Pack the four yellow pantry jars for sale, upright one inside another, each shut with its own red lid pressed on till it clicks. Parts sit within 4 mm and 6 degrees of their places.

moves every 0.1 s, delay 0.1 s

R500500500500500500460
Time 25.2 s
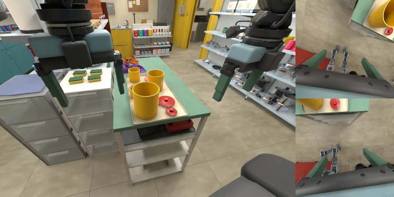C537 R559547316501600500592499539110e625505278 L470540303500600500592500539110e412500254

R498503505500502500460
R494508513500504501460
R489514524500507501460
R484520534500510500468
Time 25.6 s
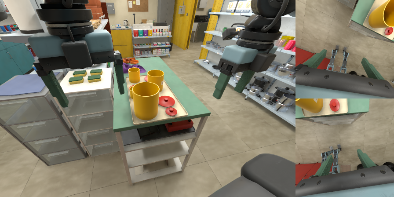C537 R557549320500600500594500535069e624505280 L470540303500600500592500539110e412500254

R481525541500512500500
R480526544500513500500
R480526544501513500500
R480526543501513500500
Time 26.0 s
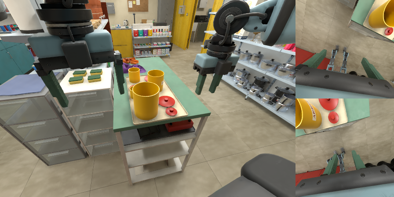C537 R548561340500600499599500515044e608499292 L470540303500600500592500539110e413500254

R481527543501514500500
R481529543501514500500
R481532541501513501500e470519531
R482534539501513501500e477530531
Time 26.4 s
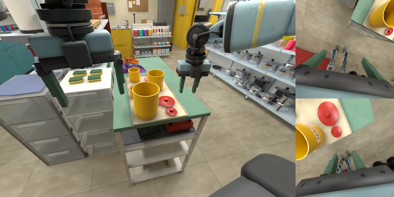C537 R541572356501600500600499498044e596500302 L470540303500600500592500539110e413500254

R486538534501513500500e479532528
R489540527501512500500e483532523
R493535517501509500500e489524515
R497525507e495515508
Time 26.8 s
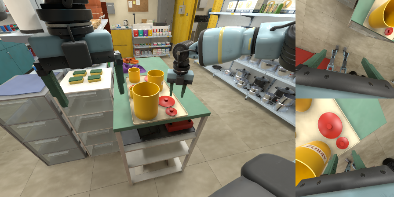C538 R535590370501600499598499479044e585515315 L470540303500600500592500539110e413500253

R499513502501501501500
R500507499
hold
hold
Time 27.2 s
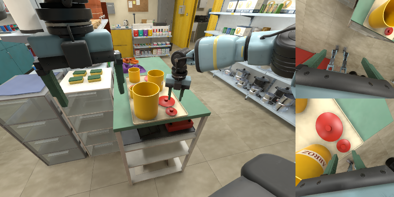C537 R534593370500600500598500478044e585517316 L470539303500600500592500539110e412500254

hold
R496514498
R493530496e497518508
R495542496e497525510
R498544499e495523509
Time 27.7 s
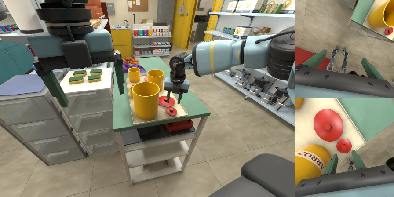C537 R533600370500600500598500478044e585521318 L470540303500600500592500539110e413500254

R500535499500500500500e496518506
R500521500e498511503
R500510499e499504501
hold
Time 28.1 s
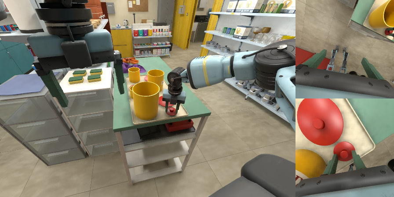C538 R532614369500600500598500478044e583528320 L470539303500600500592500539110e413500253

R500503500
R500503500499500500460
R500503500500500500460
R500503500500500500460
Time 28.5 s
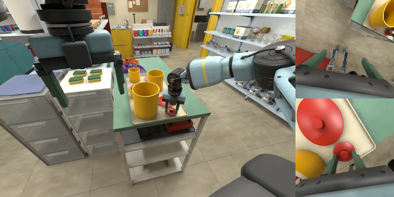C537 R532614369500600500598500478042e583528321 L470540303500600500592500539110e412500254

R501503500500500500473
hold
hold
hold
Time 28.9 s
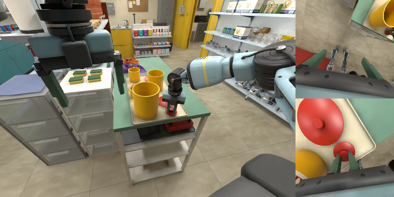C537 R532614369499600500597501478022e583528320 L470540303500600500592500539110e413500254

hold
R500489500
R500473501
R500456501
R500448499
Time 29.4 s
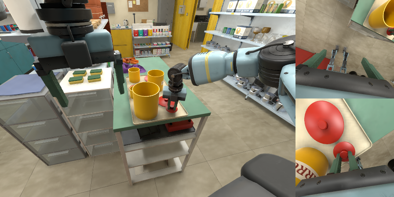C538 R532604369500600500597500478021e585523318 L470539303500600500592500539110e413500253

R500445500
R500446501
R499449501
R499453500e499486494
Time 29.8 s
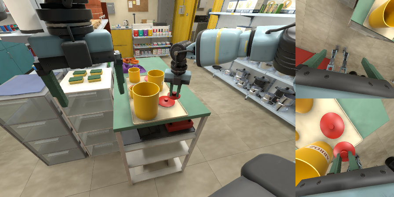C537 R532583369500600500598500478021e586515315 L470540303500600500592500539110e412500254

R500464500
R501477500
R500490500
hold
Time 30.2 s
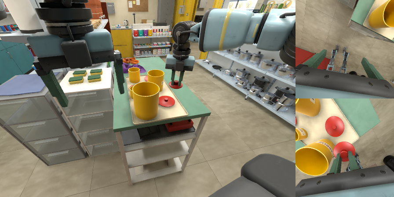C537 R532569369500600500598500478021e585510313 L470539303500600500592500539110e413500254

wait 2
R500500500
B500499501
B501497504
B502494508
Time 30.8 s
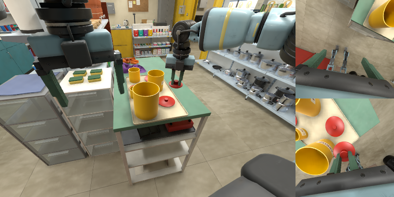C537 R532569369500600500598500478022e585510313 L470539303500600500592500539110e413500254

R500500501 B502490513
B503486518
B504483522
B505481526
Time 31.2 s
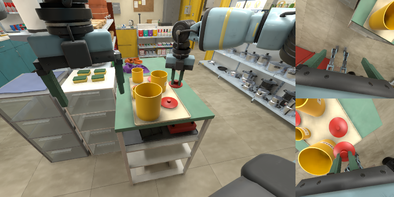C537 R532569369500600500598500478022e585510313 L470539303500600500592500539110e413500254

B506478529
B506475533
B507472537
B508470540
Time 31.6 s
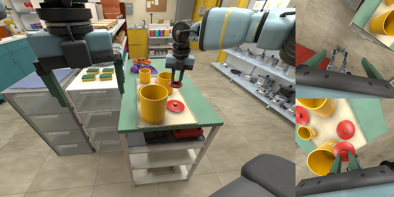C537 R532569369500600500598500478022e586510311 L470539303500600500592500539110e412500254

B509468542
B509466544
B509465546
B510464548
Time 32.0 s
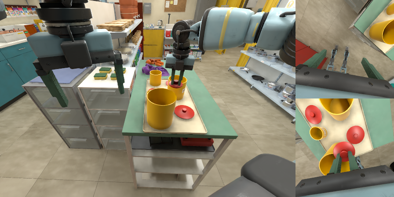C537 R532569369500600500598500478022e585510313 L470539303500600500592500539110e412500253

B510463550
B510462551
B510462551
B511461551
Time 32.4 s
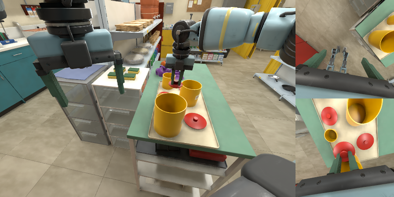C537 R532569369500600500598500478022e585510313 L470539303500600500592500539110e412500253

B511462550
B510462550
B510463549
B510465547
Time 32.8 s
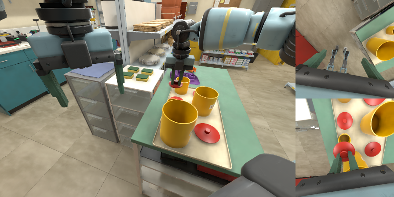C538 R532569369500600500598500478022e585510310 L470539303500600500592500539110e412500254

B509466545
B508468543
B508470541
B508472537
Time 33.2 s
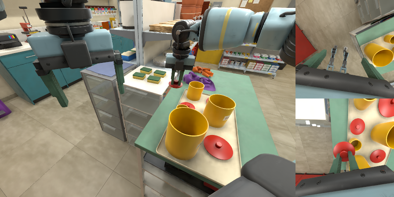C538 R532569369500600500598500478022e585510311 L470539303500600500592500539110e412500254

B507474534
B506477531
B505479527
B504482522
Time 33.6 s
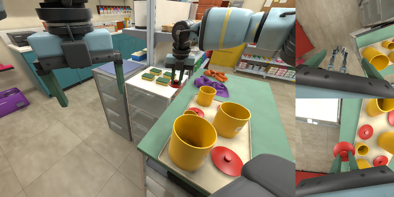C538 R532569369500600500598500478022e585510311 L470539303500600500592500539110e412500254

B503486518
B502490515
B502493510
B501496505
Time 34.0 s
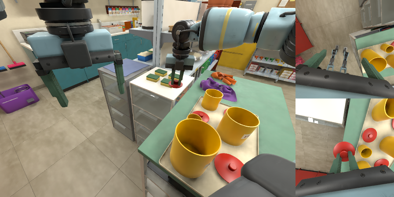C538 R532569369500600500598500478022e585510312 L470539303500600500592500539110e412500254

hold
hold
hold
hold
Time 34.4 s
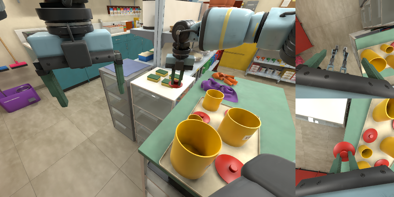C537 R532569369500600500598500478022e585510313 L470539303500600500592500539110e413500254

hold
R506503493
R513507484
R522511473
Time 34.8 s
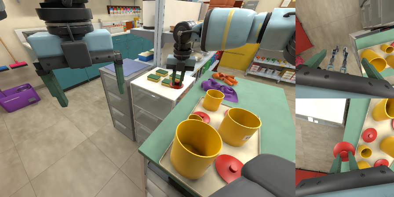C537 R535571366500600500598500478022e590510311 L470539303500600500592500539110e413500253

R529515466
R532520463
R531525463499501500500
R525532470
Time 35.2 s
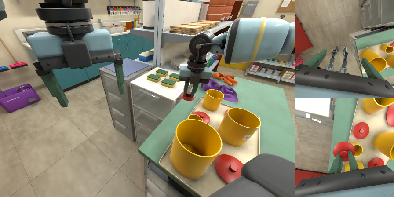C537 R546578353500600501597500478022e603512305 L470539303500600500592500539110e412500254

R518537478e525522491
R510531488
R504521495
R501511499
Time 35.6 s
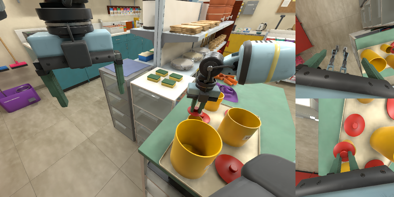C537 R553591344500600500597500477022e614520301 L470539303500600500592500539110e412500253

hold
R500501500
hold
hold
hold
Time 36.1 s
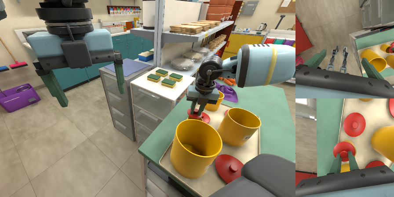C537 R553594344500600500597500477022e615520301 L470539303500600500592500539110e413500253

R501503492
R503507486
R503510489
R501511496
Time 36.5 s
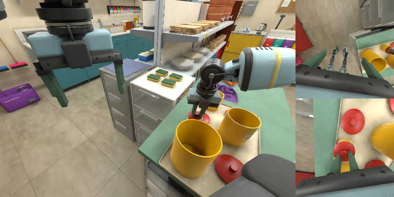C537 R554596341500600500597500477022e616521300 L470539303500600500592500539110e413500254

R500510499
R500509500
R500509500
R501512500
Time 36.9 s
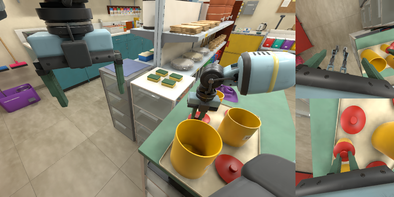C537 R554599340500600500597500477022e617523300 L470539303500600500592500539110e413500254

R500513500
hold
hold
hold
hold
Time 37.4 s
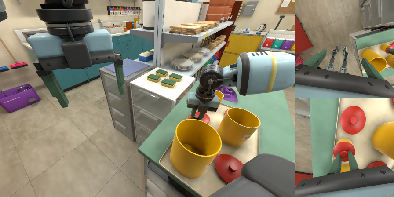C537 R554599341500600501597500477022e616523301 L470539303500600500592500539110e413500254

R501499500499501501500
R502485501499503501500
R506468506499508500500
R511458512500512500500
R519461520500515500500
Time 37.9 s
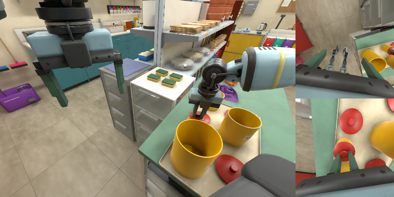C538 R555592341500600500596500471021e618521298 L470539303500600500592500539110e413500253

R526467527500516500500
R531474532500516499500e501498498
R533478534500516499500e498499502
R534482534500516499500
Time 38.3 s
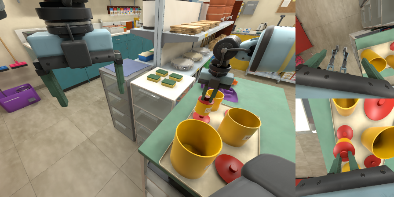C537 R566577352499600500587501450021e619519296 L470539303500600500592500539110e413500253

R534484535500516499500
R535488536500516499500
R534489536501516499500
R531493533501514500500
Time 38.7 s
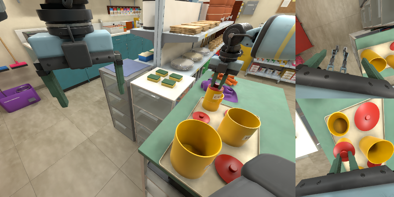C537 R580570368500600499572500430021e615517299 L470540303500600500592500539110e412500254

R527498528501512500500
R519504520500508499500
R511507512500504499500
R505506505
